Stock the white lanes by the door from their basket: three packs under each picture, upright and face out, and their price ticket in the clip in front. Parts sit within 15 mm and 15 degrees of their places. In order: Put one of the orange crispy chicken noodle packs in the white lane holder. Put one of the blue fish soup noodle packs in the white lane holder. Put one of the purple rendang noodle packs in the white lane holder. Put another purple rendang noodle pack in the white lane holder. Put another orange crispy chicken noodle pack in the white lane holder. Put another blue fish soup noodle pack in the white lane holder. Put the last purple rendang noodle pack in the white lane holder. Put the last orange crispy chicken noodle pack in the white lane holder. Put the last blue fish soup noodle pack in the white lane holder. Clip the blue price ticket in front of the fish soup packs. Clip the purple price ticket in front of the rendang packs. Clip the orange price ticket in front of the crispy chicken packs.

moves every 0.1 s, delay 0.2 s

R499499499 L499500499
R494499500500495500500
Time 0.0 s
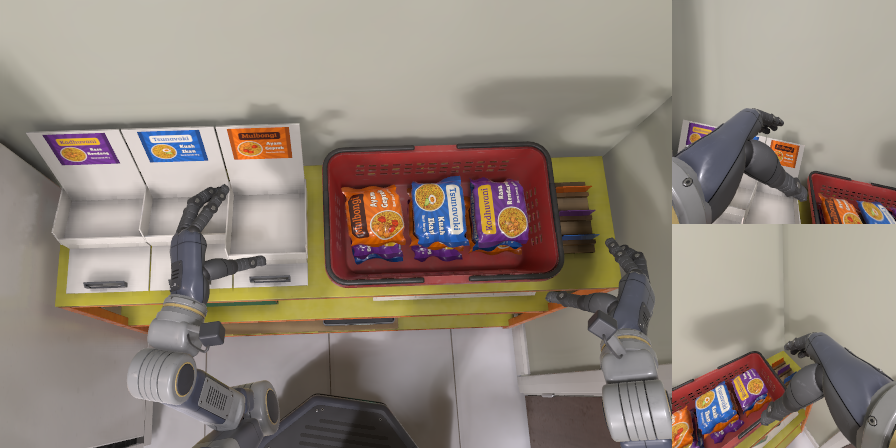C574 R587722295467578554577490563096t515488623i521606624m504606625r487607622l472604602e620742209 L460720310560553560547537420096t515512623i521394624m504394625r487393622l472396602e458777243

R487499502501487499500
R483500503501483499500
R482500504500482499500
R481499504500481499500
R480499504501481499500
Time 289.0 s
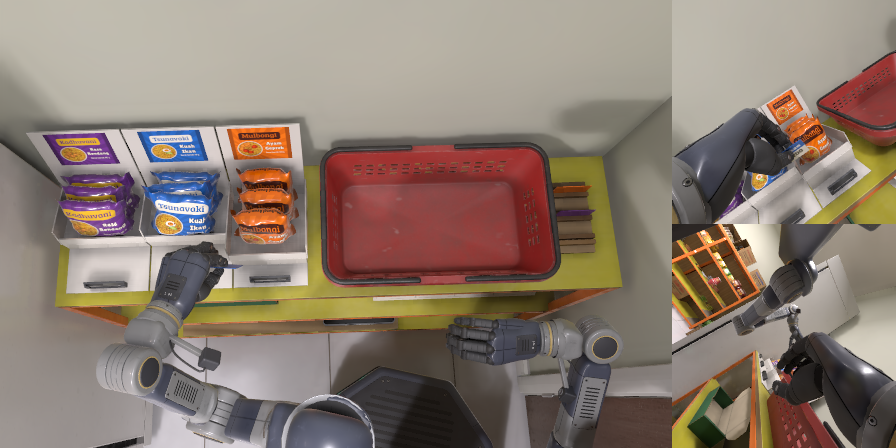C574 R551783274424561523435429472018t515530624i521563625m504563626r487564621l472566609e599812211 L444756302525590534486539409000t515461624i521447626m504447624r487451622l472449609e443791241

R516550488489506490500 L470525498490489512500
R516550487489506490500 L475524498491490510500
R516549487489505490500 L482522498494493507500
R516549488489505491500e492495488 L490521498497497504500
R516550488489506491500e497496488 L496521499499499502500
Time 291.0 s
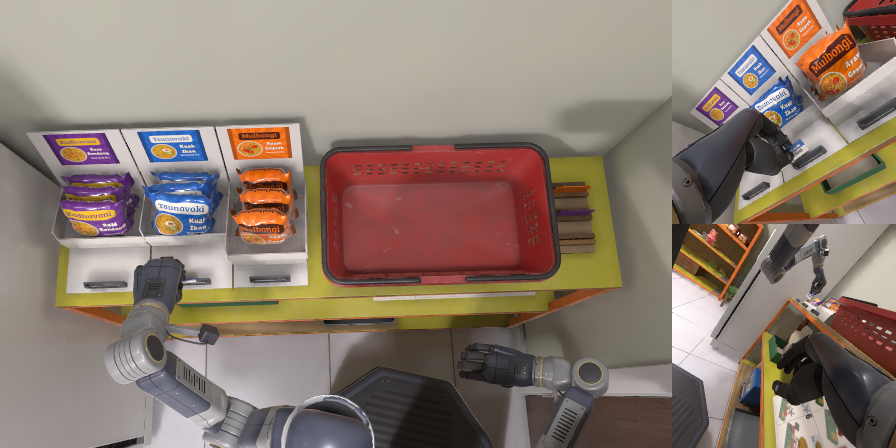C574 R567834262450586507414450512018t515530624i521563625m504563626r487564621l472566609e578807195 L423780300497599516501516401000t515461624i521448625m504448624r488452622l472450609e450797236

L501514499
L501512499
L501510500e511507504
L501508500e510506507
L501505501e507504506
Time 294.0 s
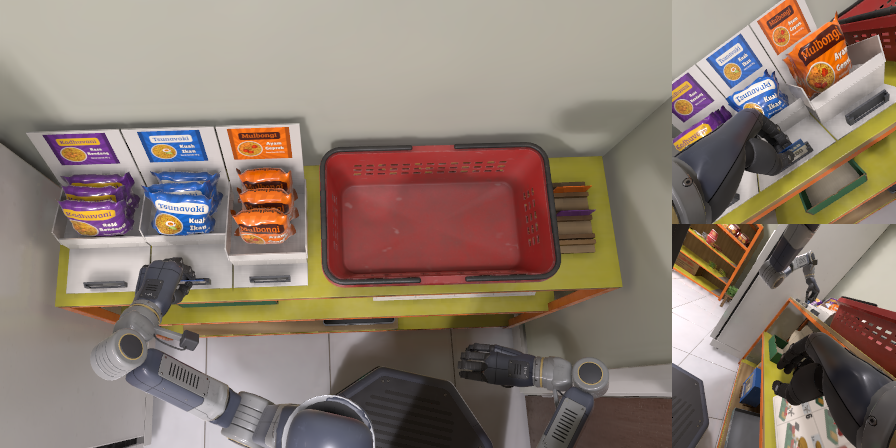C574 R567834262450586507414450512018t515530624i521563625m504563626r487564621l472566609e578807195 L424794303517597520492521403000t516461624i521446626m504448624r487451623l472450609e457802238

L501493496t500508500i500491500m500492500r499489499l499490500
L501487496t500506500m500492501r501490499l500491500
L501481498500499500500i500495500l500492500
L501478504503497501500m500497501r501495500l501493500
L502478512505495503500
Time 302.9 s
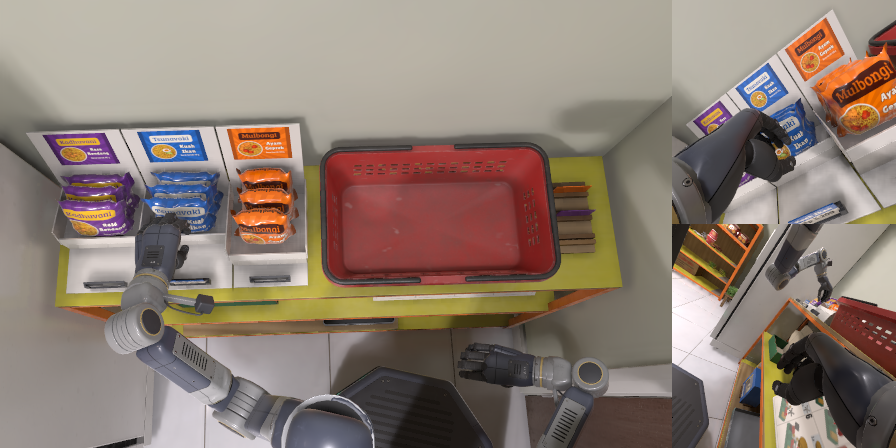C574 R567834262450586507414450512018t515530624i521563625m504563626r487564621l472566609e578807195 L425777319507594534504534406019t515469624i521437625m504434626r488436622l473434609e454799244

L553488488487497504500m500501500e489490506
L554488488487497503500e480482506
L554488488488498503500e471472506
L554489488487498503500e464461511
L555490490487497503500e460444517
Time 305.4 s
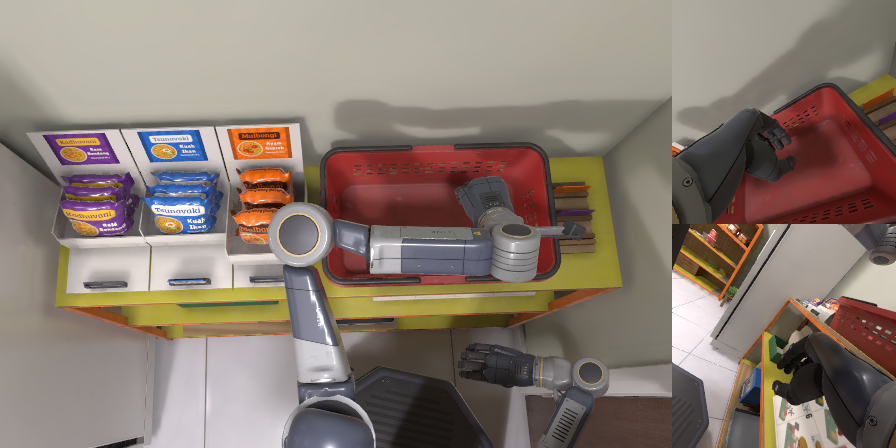C574 R567834262450586507414450512018t515530624i521563625m504563626r487564621l472566609e577807195 L565763330507600503511502401018t515469624i521437625m504437625r488436622l473434609e484717306

L554499502499506498500
L554500502499506498500
R500499499 L553502502500506497500
L550510503500505497500e540509490
L544521506500505498500e536514490
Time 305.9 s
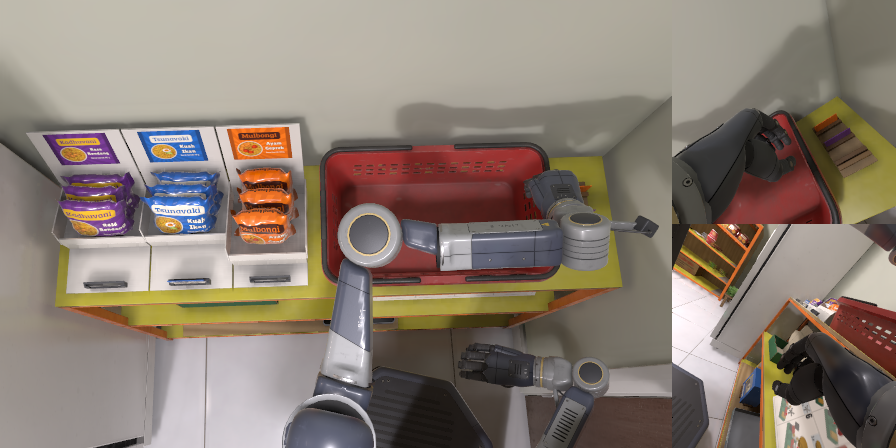C574 R567834262450586507414450512018t515530624i521563625m504563626r487564621l472566609e577807195 L595763332511599500500500400018t515469624i521437625m504437625r488436622l473434609e508721307

L530535508500503498500e525521494
L516543509e514522497
L505530506500500499500
L500510502
hold
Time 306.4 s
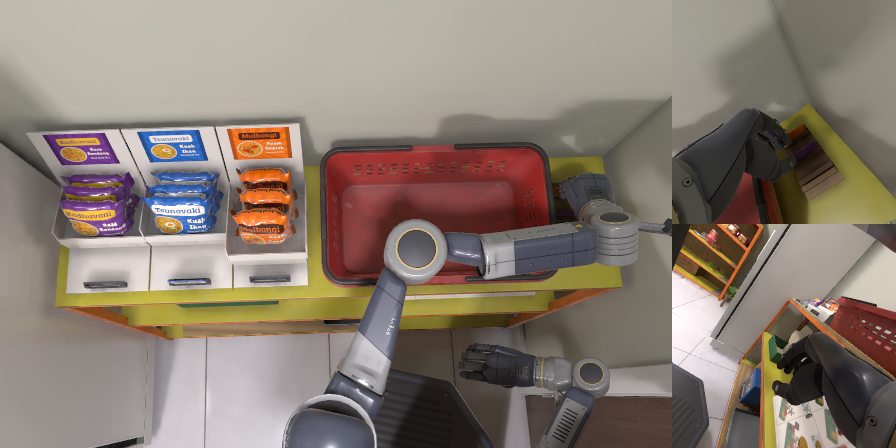C574 R567834262450586507414450512018t515530624i521563625m504563626r487564621l472566609e577807195 L613779336513599499494499400018t515469624i521437625m504437625r488436622l473434609e525729302

hold
hold
hold
L498500500
L497500500
hold
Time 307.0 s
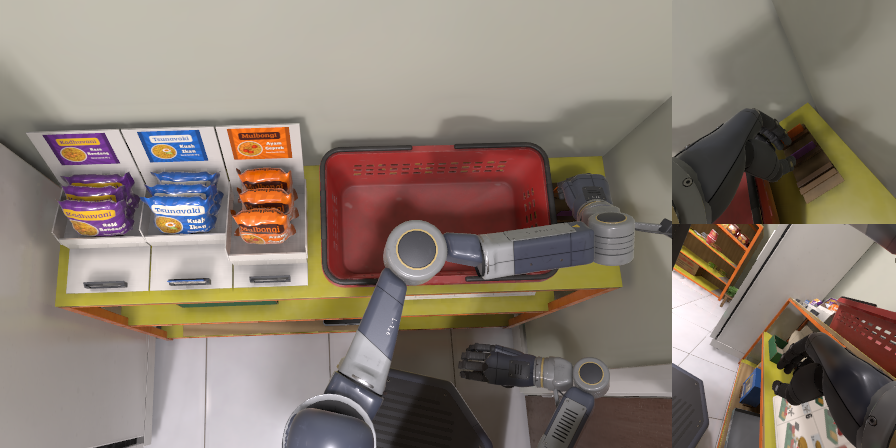C574 R567833262450586507414450512018t515530624i521563625m504563626r487564621l472566609e577807195 L613779336514599499494499400018t515469624i521437625m504437625r488436622l473434609e525731302

hold
L499499499
hold
L501503501
L505512505
L507519506
L507519505
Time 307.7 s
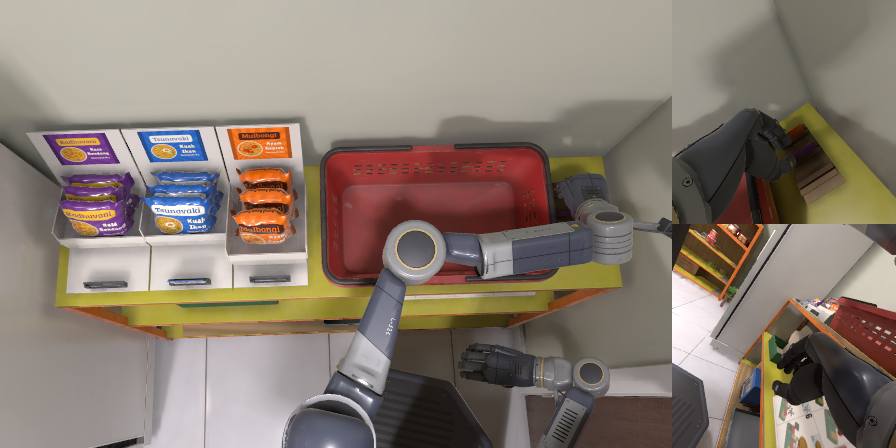C574 R567833262450586507414450512018t515530624i521563625m504563626r487564621l472566609e577807195 L613781337514599499494500400018t515469624i521437625m504437625r488436622l473434609e525731303

L504516503501500500500
L501513501
L499510499
L499510499
L499508499
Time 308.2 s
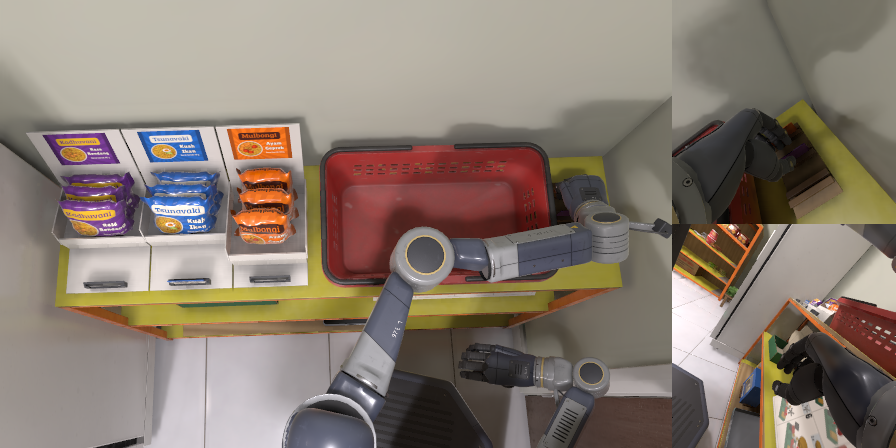C574 R567833262450586507414450512018t515530624i521563625m504563626r487564621l472566609e577807195 L616790339514599499494500400018t515469624i521437625m504437625r488436622l473434609e529737301

L499504499
hold
hold
Lt500498500i500502500m500504500r500504500l500503500
Lt500496500i500504500m500505500r500506500l500504500
Lm500505500r500506500l500504500
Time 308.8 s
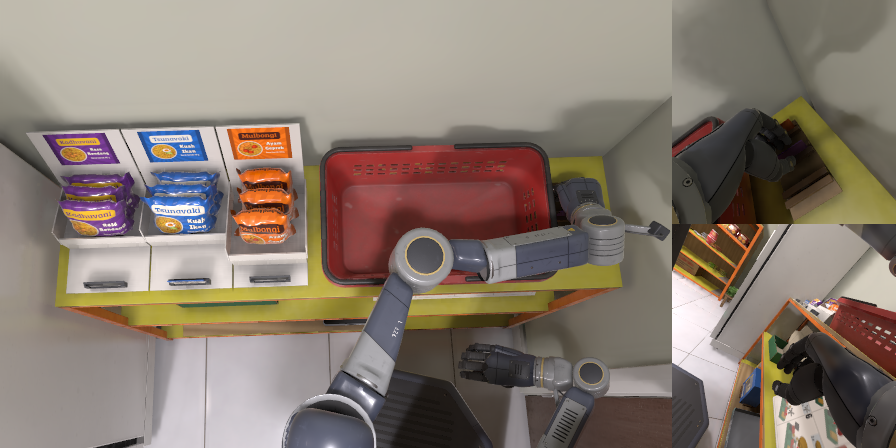C574 R567833262450586507414450512018t515530624i521563625m504563626r487564621l472566609e577807195 L616793339514599499494500400018t515469624i521437625m504437625r488436622l473434609e529739301

Lt499497500i500504500m500505500r500506500l500504500
Lt499497500i500504500m500505500r500506500l500504500
Lt500497500i500504500m500505500r500506500l500504500
Lt500497500i500505500m500506499l500504500
Lt500496500i500505500l500504500
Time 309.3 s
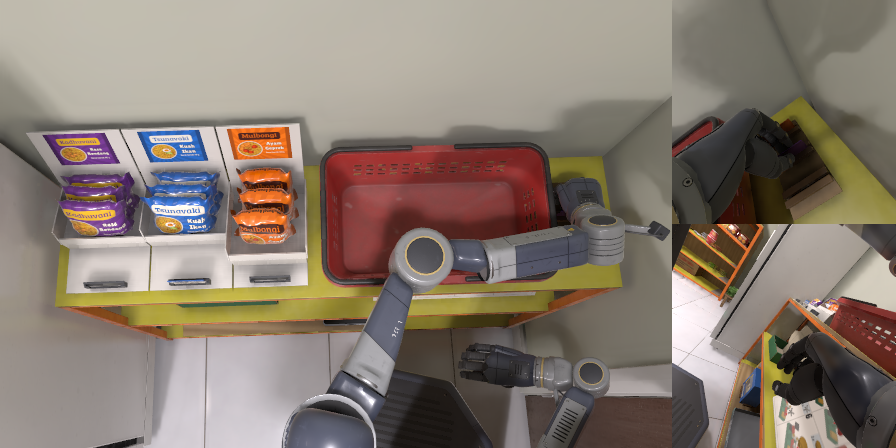C574 R567833262450586507414450512018t515530624i521563625m504563626r487564621l472566609e577807195 L616793339514599499494500400006t515464624i521443625m504445626r487446622l473440609e529739301

Li500505500m500502500l500504500
Lt500499500i500501500r500503500l500506500
Lt501496498i499502498m500501499r500504500l500506500
Lt501491497i499504498m500502499
hold
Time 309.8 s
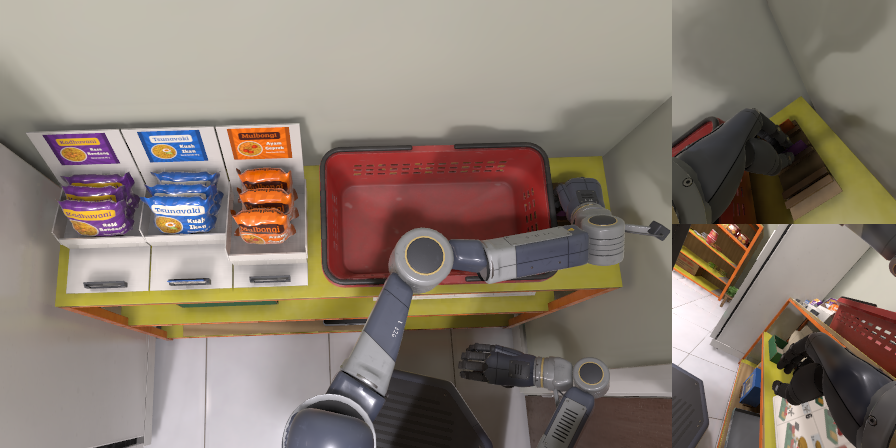C574 R567833262450586507414450512018t515530624i521563625m504563626r487564621l472566609e577807195 L616793339514599499494500400000t515462625i522447626m504449626r487450622l472447609e529739301

Lt501491497m500503499r500503499
Li500505498r501503498l500501500
hold
hold
Lt500491497
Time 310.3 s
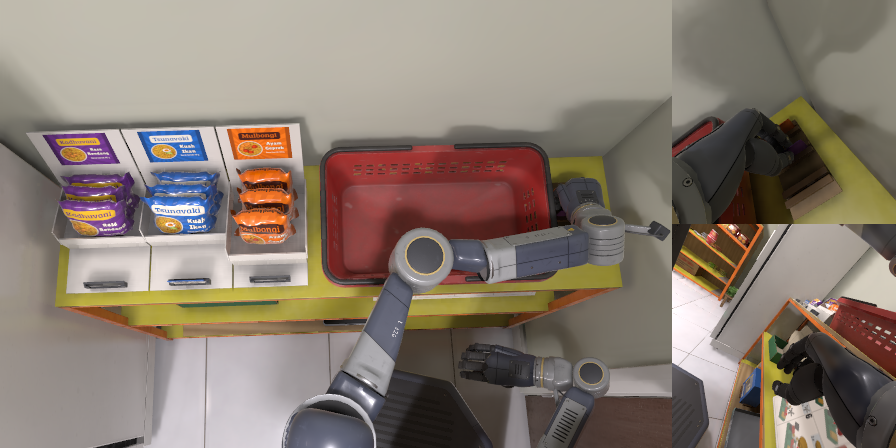C574 R567833262450586507414450512018t515530624i521563625m504563626r487564621l472566609e577807195 L616793339514599499494500400000t515461624i521448625m504450625r487452622l472451609e529739301

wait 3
L499498499i499504499r500501499
L499496499
L499493499
L499490499
L499486499e500492501
L500481499e500487499
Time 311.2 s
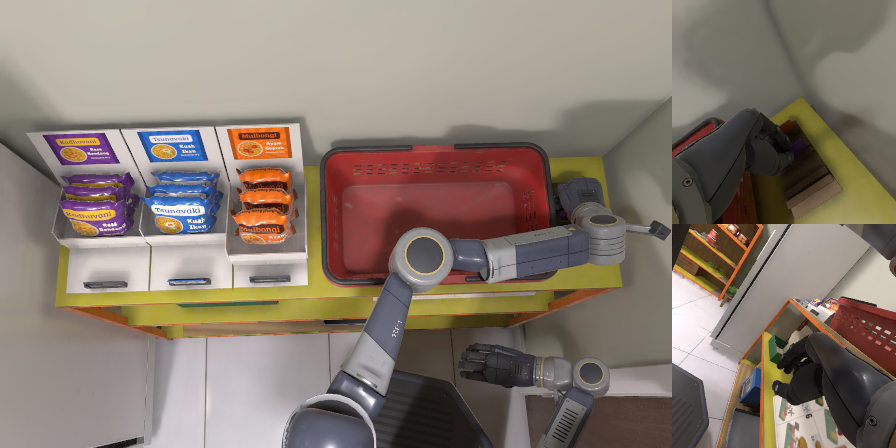C574 R567833262450586507414450512018t515530624i521563625m504563626r487564621l472566609e577807195 L616792339514599499494500400000t515461624i521448625m504450625r487452622l472451609e528738301

L500473499
L499468499
L499476499
hold
L499499500i500505498r500500501
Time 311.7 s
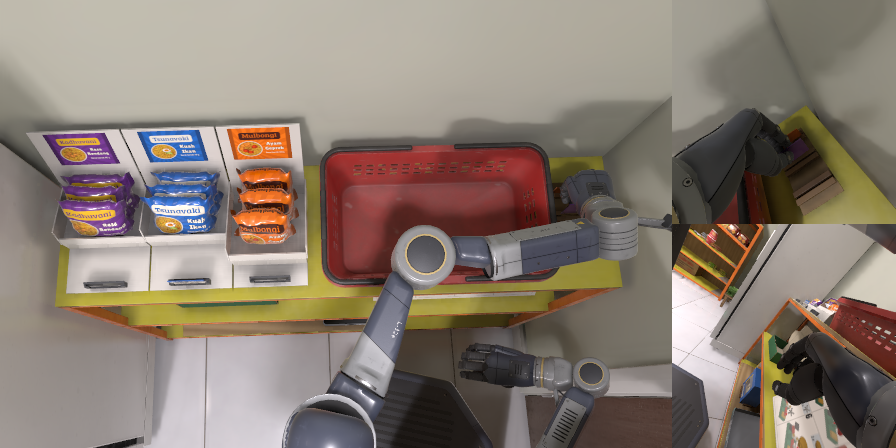C574 R567833262450586507414450512018t515530624i521563625m504563626r487564621l472566609e577808195 L616780339514599499494500400000t515461624i521447626m504450625r488452621l472451609e528732301

hold
R499497500 L498497499
R493480503504498503500 L494480493t500491497r500502499
R487460508509495507500 L488460487
R484450510511494508500 L481452484500500499500e482474505
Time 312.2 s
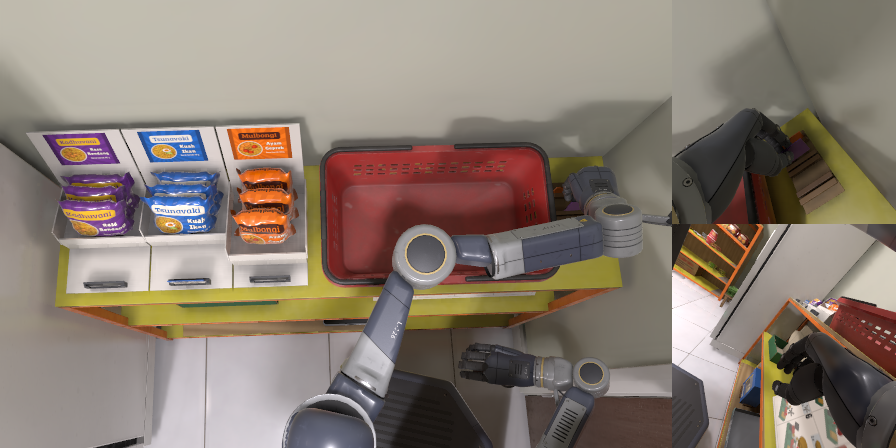C574 R567833262450586507414450512018t515530624i521563625m504563626r487564621l472566609e577808195 L616778339514599499494500400000t515461624i521448625m504450625r487451622l472451609e528731301

R483449510511494509500 L476454484499499498500e476474506
R483449510511494509500 L470460485498498493500
R483449511511494509500 L464466486496496486500
R483449511512494510500 L459470486495495483500
R484449512512494510500 L455471486495495483500e441500508
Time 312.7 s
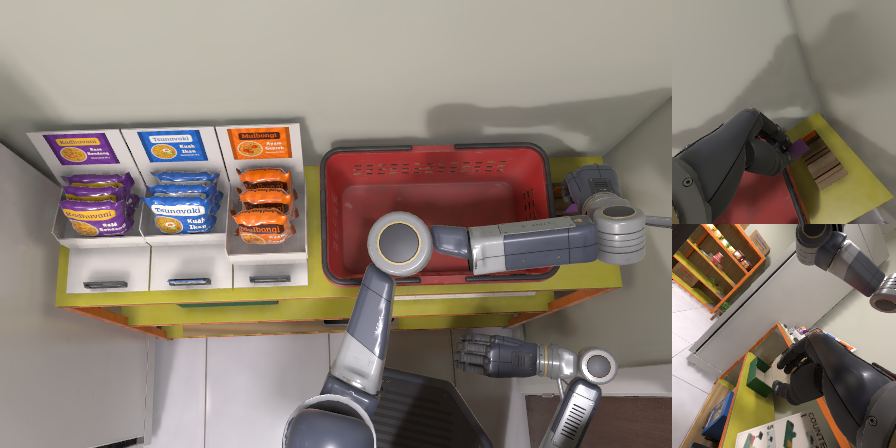C574 R559808268437576516422438493018t515530624i521563625m504563626r487564621l472566609e584809200 L605755332519598499496500400000t515461624i521448625m504450625r487452622l472451609e517719304

R485449512512493510500 L455472485495495482500e441503504
R485449514513493511500 L456473485495495482500e443507500
R486450516514494512500 L456475486495495482500
R488452518514495512500 L456477486495495483500
R491455520515495511500 L456477485495495483500
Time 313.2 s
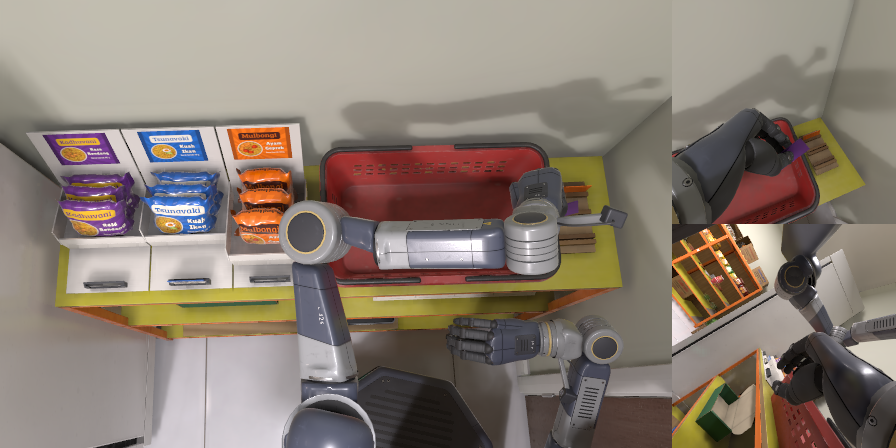C574 R550780275423559523437429469018t515530624i521563625m504563626r487564621l472566609e602811215 L584739324550586495504492400000t515461624i521448625m504450625r487452622l472451609e486720307

R493459521515495512500 L456478485496495482500
R494462521515495512500 L456479485496495482500e454527484
R494463520516494511500 L456480485495495482500e458528481
R495461520515493510500 L457481485495496482500e463532479
R496460519514491510500 L457483485495496482500e468535477
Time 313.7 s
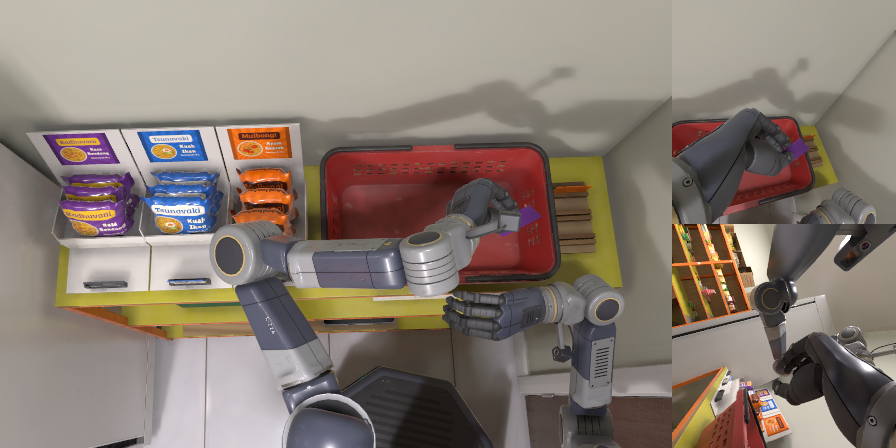C574 R545755286410535526456430444018t515530624i521563625m504563626r487564621l472566609e615806237 L561727317576565496509483402000t515461624i521448625m504450625r487452622l472451609e460731301

R496461517515490509500 L457484485495495482500e471537475
R495462514515491509500 L457485485495495482500t499491497m501503498e476536473
R495462511513491511500 L458485485496495482500e480537472
R495462508512492513500 L458486485496495482500e485537472
R494462507512492513500 L458486484495496482500e488536471
